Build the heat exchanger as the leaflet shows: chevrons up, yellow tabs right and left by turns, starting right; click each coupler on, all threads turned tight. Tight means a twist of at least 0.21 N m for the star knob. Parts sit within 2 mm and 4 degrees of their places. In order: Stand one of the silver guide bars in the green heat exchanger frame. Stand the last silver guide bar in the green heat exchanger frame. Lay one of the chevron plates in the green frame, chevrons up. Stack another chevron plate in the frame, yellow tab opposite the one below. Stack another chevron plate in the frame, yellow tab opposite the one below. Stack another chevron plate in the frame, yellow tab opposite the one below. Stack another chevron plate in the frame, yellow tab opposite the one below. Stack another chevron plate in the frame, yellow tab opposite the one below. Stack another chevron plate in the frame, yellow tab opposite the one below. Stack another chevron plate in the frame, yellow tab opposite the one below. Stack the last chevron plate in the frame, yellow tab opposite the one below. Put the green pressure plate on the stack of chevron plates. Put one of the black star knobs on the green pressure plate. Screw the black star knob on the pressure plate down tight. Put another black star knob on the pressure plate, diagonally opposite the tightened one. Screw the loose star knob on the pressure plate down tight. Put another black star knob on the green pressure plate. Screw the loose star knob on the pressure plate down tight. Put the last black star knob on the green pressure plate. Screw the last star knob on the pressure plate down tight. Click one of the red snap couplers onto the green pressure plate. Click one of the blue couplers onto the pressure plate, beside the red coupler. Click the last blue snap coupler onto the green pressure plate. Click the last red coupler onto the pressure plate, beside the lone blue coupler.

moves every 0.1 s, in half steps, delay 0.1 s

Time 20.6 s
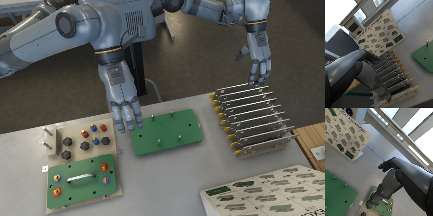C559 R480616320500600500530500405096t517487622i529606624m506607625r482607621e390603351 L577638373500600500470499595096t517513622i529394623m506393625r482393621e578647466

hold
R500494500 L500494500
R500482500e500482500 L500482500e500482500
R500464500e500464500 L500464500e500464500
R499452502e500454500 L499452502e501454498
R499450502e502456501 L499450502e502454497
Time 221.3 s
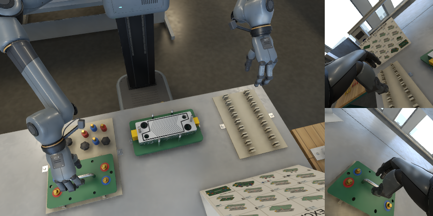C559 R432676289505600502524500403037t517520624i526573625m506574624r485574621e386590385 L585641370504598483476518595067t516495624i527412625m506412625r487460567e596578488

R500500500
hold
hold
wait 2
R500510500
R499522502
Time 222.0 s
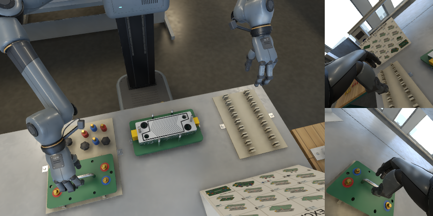C559 R432676289505600501524500403037t517520624i526573625m506574624r485574621e386590385 L585641370504598483476518595067t516495624i527412625m506412625r487460567e596578488

R499530502
R500532500499498502500
R500532500
R500530500500500500500
R500524500
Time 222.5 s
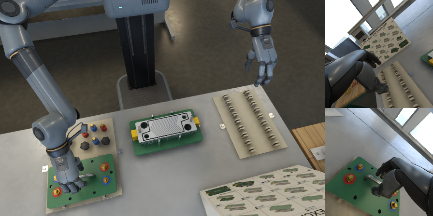C559 R432684289504600501525500403037t517520624i526573625m506574624r485574621e388594384 L585641370504598483476518595067t516495624i527412625m506412625r487460567e596578488

R500518500
R500510500
hold
hold
Rt500503500i500496500m500498501r500497500
Rt500505500i499494500m500496501r500494500
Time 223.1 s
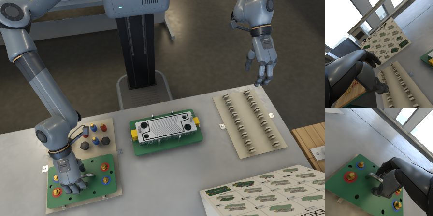C559 R431688289504600501525500403037t517520624i526573625m506574624r485574621e389597384 L585641370504598483476518595067t516495624i527412625m506412625r487460567e596578488

Rt500505500i499494500m500495500
Rt500505500i499494500m500494500r500494500
Rt500505500i499494500m500494500r500494500
Rt500504500i499494500m500495500r501494500
Rt500504500i499493500m500494500r501494500
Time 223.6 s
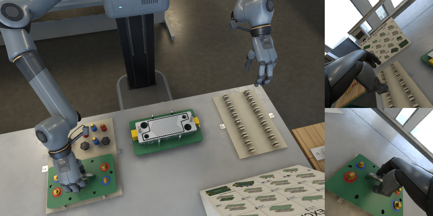C559 R431688289504600501525500403022t517527624i525564625m506566625r486565621e389597384 L585641370504598483476518595067t516495624i527412625m506412625r487460567e596578488

Rt500505500i499493500m500494500r501494500
Rt500505500i499493500m500494500r501494500
Rt499505500i499493500m500494500r501494500
Rt499505500m500494500r501494500
Rt500506500i500497499m500494500
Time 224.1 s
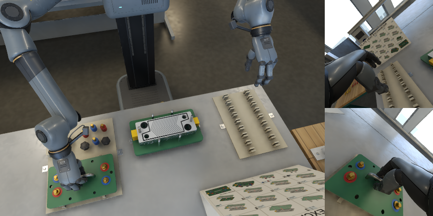C559 R431687289504600501525500403006t517534624i524555626m506557625r487556621e389597384 L585641370504598483476518595067t516495624i527412625m506412625r487460567e596578488

Rt500506500
Rt500503499i500495498m500499499r500498499
Rt501511496i499490497m500497498r500496499
Rt503521491i499483494m500495497
Rt504527486i498478490m500493496r500496498
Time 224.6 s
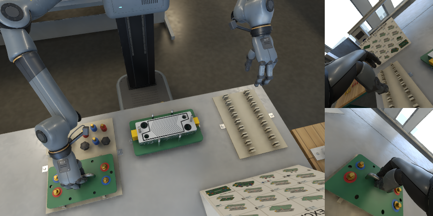C559 R431688289504600501525500403000t517540623i524554626m506551624r487551621e389597383 L585641370504598483476518595067t516495624i527412625m506412625r487460567e596578488

Rt504526487r500496498
Rt504527487i498478490m500495497
R500494500t504526488i498480491m500495498r500498499
R500488500
R500480500
R500468500e499474502
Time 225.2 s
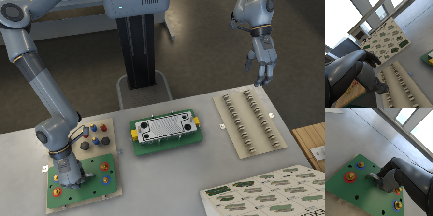C559 R431688289504600502524501403000t517541623i524552625m506548623r487549620e389597384 L585641369504598483476518595067t516495624i527412625m506412625r487460567e596578488

R503452500e497470500
R508436503
R509418504
R520414507
R533418512
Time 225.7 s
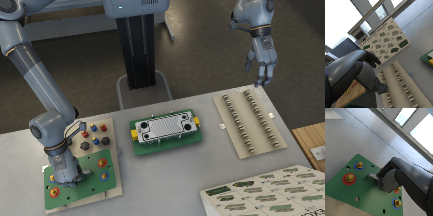C559 R432678289505600502525500403000t516540623i524552625m506548623r487551621e387591385 L585641369504598483476517595067t516495624i527412625m506412625r487460567e596578488

R558434523
R576450532e514474495
R590462537e522480491
R594464538e526486489
R593466539e530488487
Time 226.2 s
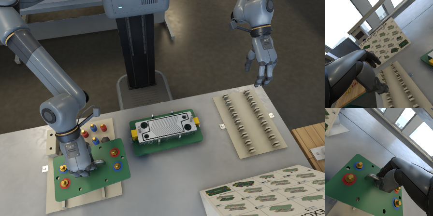C559 R448664295505600502525500403000t516540623i524552625m506548623r487551621e388584385 L585641369504598483476517595067t516495624i527412625m506412625r487460567e596578488

R591466538e536488485
R591470538e539490484
R594472538499498502500e544490485
R594478538e549494484
R594480538t505527488r500495497e555498483
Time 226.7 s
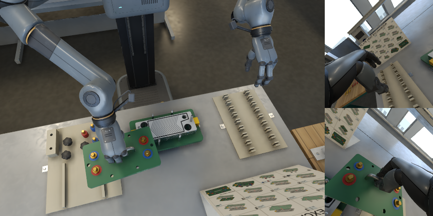C559 R473659304504600502525501403000t516540623i524552625m506548623r487551621e397581382 L585641369504598483476517595067t516495624i527412625m506412625r487460567e596578488

R595484536e559500484
R594488535e565500486
R594492535e568504489
R591492532e566508492
R574490528e559506494
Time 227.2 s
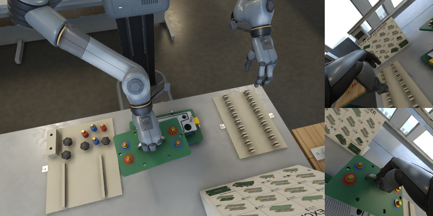C559 R498658312504600502525501403000t516540623i524551625m506548623r487551621e413582378 L585642369504598483476517595067t516495624i527412625m506412625r487460567e596578488

R554490521e547504497
R536490515e533500499
R526490512e524498501
R517488508e517498500
R511490506e512496501
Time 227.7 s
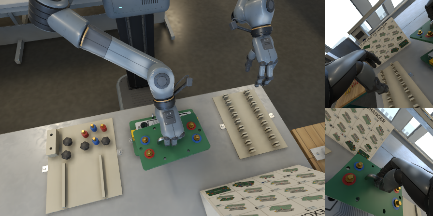C559 R513658317504600502525501403000t516540623i524551625m506548623r487551621e424584377 L585641369504598483476517595067t516495624i527412625m506412625r487460567e596578488

Re504496501
hold
hold
hold
hold
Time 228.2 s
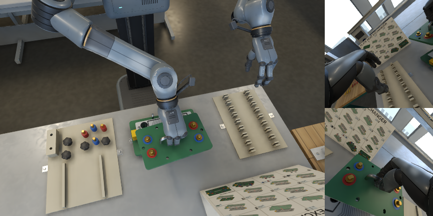C559 R514658317504600502525501403000t516540623i524551625m506548623r487551621e426584377 L585641369504598483476517595067t516495624i527412625m506412625r487460567e596578488

Rt506527487r500496498
hold
hold
hold
hold
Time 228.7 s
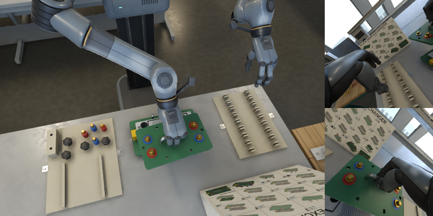C559 R514658317504600502525501403000t516540623i524552625m506548623r487551621e426584377 L585641369504598483476517595067t516495624i527412625m506412625r487460567e596578488

R499488504
R499486504
R499486504
hold
R499488504
hold
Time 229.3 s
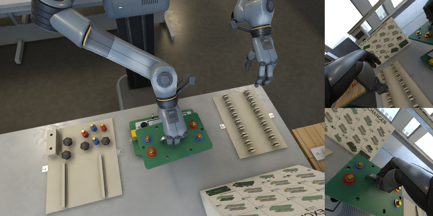C559 R514658318504600502525501403000t516540623i524552625m506548623r487551621e425584377 L585641369504598483476517595067t516495624i527412625m506412625r487460567e596578488

R499490504
R496494515499502502500
R493498527
R489502542499504502500
R486504549e486494499
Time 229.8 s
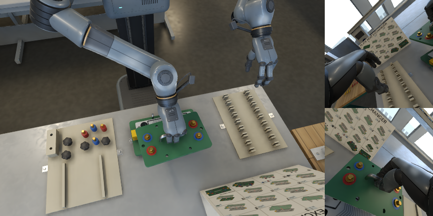C559 R514659320503600501525501403000t516540623i524552625m506548623r487551621e424584377 L585642369504598483476517595067t516495624i527412625m506412625r487460567e596578488

R485506554499504502500e484492501
R485506554499506502500e487494500
R486506552498504503500e489492502
R489506552498504503500e492494501
R489504544499504502500e494496501
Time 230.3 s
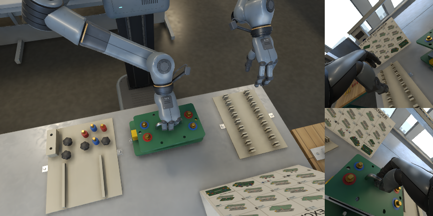C559 R511663333503600500520499402000t516540623i524552625m506548623r487551621e420583377 L585641369504598483476517595067t516495624i527412625m506412625r487460567e596578488

R491502536e497498500
R493502520499502502500
R497502508
R500500503
R500500503
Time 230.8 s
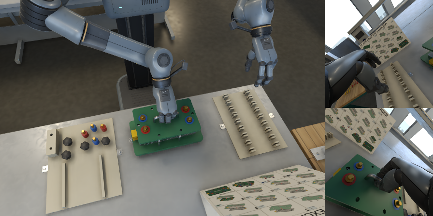C559 R509666340502600499518498402000t516540623i524552625m506548623r487551621e419584377 L585641369504598483476517595067t516495624i527412625m506412625r487460567e596578488

R499502502
R499502502
hold
R500492503
hold
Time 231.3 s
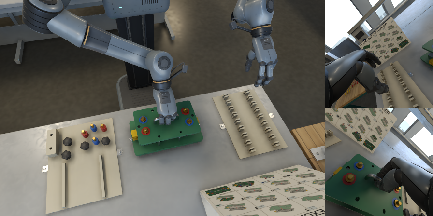C559 R509669340502600499518499402000t516540623i524552625m506548623r487551621e419585377 L585641369504598483476517595067t516495624i527412625m506412625r487460567e596578488

hold
R499490502t506526488
hold
hold
hold
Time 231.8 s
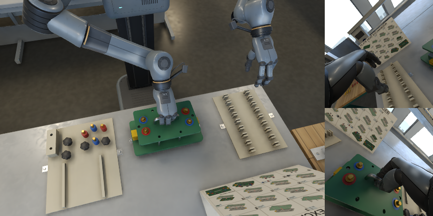C559 R509669340502600499518499402000t517540623i524552625m506548623r487551621e419586377 L585641369504598483476517595067t516495624i527412625m506412625r487460567e596578488

R500494500
R501496498500502503500
R500500500
R500500503e503500500
R498500503e503502500
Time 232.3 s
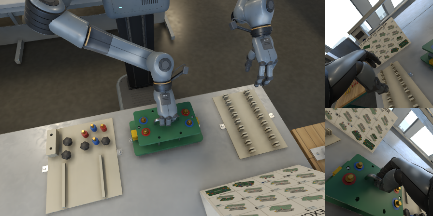C559 R509670339501600499517499401000t517540623i524552625m506548623r487551621e420586377 L585641369504598483476517595067t516495624i527412625m506412625r487460567e596578488

R498498503e504496501
R498500503e500500500
R499500504e503502500
R500502503e503502500
R499502502e500502500
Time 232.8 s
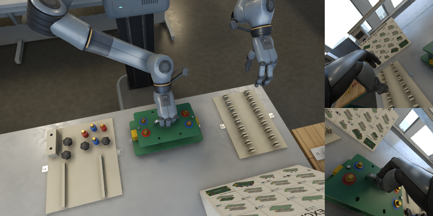C559 R509672340501600499517499401000t517540623i524552625m506548623r487551621e421588376 L585641369504598483476517595067t516495624i527412625m506412625r487460567e596578488

R499500502e500502500
R500500503e503502500
R500500503e503504500
R499502504e503504500
R498502503e507500500
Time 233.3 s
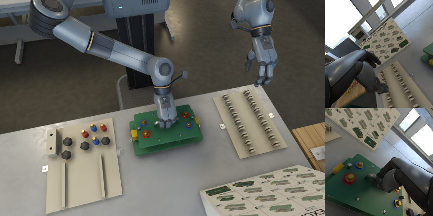C559 R509675339501600499517499401000t517540623i524552625m506547623r487551621e421590376 L585641369504598483476517595067t516495624i527412625m506412625r487460567e596578488

R499502502e507500500
R499500502e500502500
R498502503e503506500
R499490502e500500500
Re497496500
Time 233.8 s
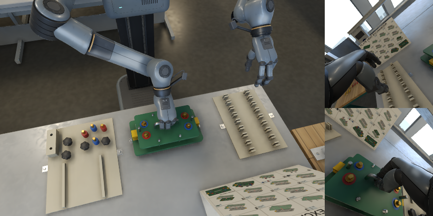C559 R509678340501600499517499401000t517540623i524552625m506547623r487551621e422591376 L585641369504598483476518595067t516495624i527412625m506412625r487460567e596578488

hold
hold
hold
R500490503
R500498503500500500500t503515495i499488496m500498499r500497499
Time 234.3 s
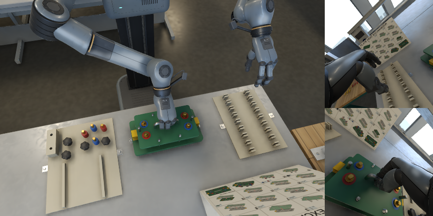C559 R509677340501600500517499401000t517540623i524552625m506547623r487551621e422591376 L585641369504598483476517595067t516495624i527412625m506412625r487460567e596578488

Rt500501500i500499500m500499500r500499500
Rt500499500i500501500m500501500r500501500
Rt500499500i500502501m500502500r500502500
Rt500499499i500501499m500503499r500503500
Rt501499499i500504500m500503500r500503500
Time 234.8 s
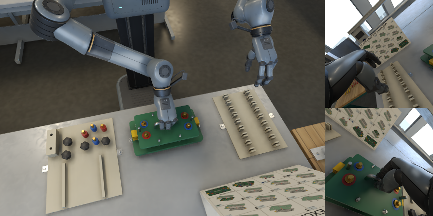C559 R509677339501600499517499401000t516537624i524555626m506549623r487553621e422591376 L585641369504598483476517595067t516495624i527412625m506412625r487460567e596578488

Rt501493500i501510498m500510501r499507499
Rt501485500i501515498m500512501r499510500
Rt500482500i502518497m500516501r499513500
Rt500489500i501512499m500513501r499510500 L500500500
Rt500496500m500511501r499509500
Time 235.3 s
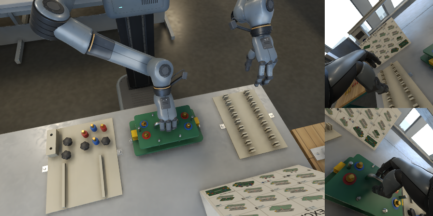C559 R509677340501600499517499402031t517521623i526571624m506565624r486566621e422591376 L585641370504598483476518595067t516495624i527412625m506412625r487460567e596578488

Ri500500501
Rt500501500
hold
Rr500501500
hold
R497486500
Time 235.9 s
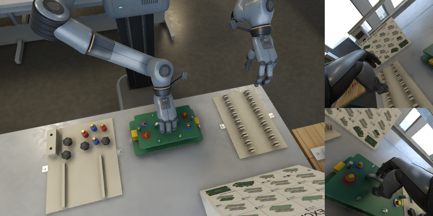C559 R509677340501600500517499401037t517520623i526573625m506574624r485573621e422591376 L585641370504598483476518595067t516495624i527412625m506412625r487460567e596578488

R494462498e486472502
R491442498e486456505
R491436498e481458506
R493446500e484470505
R496472499
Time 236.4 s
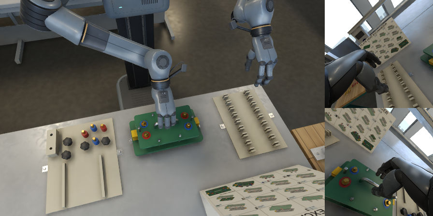C559 R507665339501600499517499401037t517520623i526573625m506574624r485574621e419584377 L585641370504598483476518595067t516495624i527412625m506412625r487460567e596578488

hold
hold
hold
hold
R500500497
R500502497
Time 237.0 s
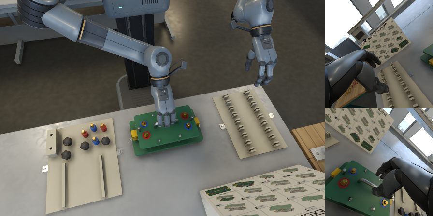C559 R507663339501600499517499402037t517520623i526573625m506574624r485574621e418582377 L585641370504598483476518595067t516495624i527412625m506412625r487460567e596578488

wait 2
R500500500
hold
Rt500499500i500502500
Rt500493502i501509502m500491495r500496498
Rt500482502i502520502m500476480r502479488
Rt500473500i502523500m500474465r502468468
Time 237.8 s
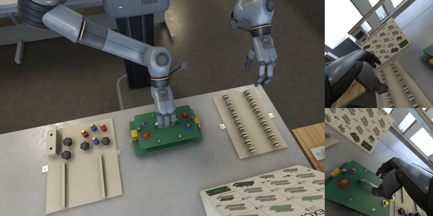C559 R507664339501600500517499402039t517518624i526576626m506571623r485573620e418582377 L585641370504598483476518595067t516495624i527412625m506412625r487460567e596578488

Rt500476497i502521497m500482461r501475458
Rt500484497m500493476r500489462
Ri501506498m500499488r500497481
Rm500500495r500500492
Rm500500496r500500496
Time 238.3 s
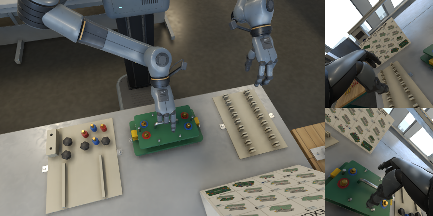C559 R507664339501600500517499402069t517488622i529604624m506544579r487540571e418582377 L585641370504598483476518595067t516495624i527412625m506412625r487460567e596578488

R494492498
R484476495
R462476491500502500500
R430496487500504500500
R404514481500506500500t500505502i500496501e428496513
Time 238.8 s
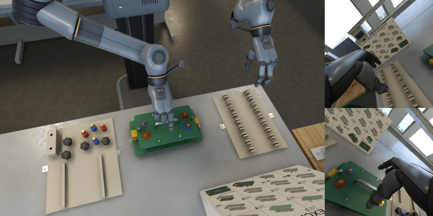C559 R503660338501600499517499401070t517487622i529603624m506544575r487540567e413580378 L585641370504598483476518595067t516495624i527412625m506412625r487460567e596578488

R397522478500506500500t500510502i499490501e424496518
R398522479502504501500t500511501i499490500e426498522
R400522480502504501500t500511500i499492499e426504525
R400522480500506500500t500511500i500493499e429506529
R400526480500506500500t500512500i499490500e435506531
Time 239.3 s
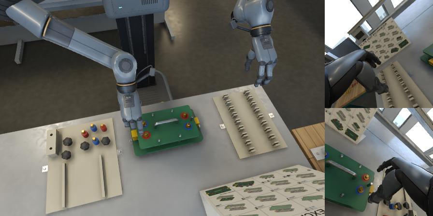C559 R477665333501600500512499401051t517499624i528591625m506544575r487540567e393580383 L585641370504598483476518595067t516495624i527412625m506412625r487460567e596578488

R403532480502504501500t500513500i499489500e443510530
R407544481502504501500t500502500i500499500e454518525
R420554483t500510499i499490499m500500498r500500499e463522520
R437558488t500501500i500496500m500501500r500501500e476524512
R457548491t500502500i500495500m500500501r500500501
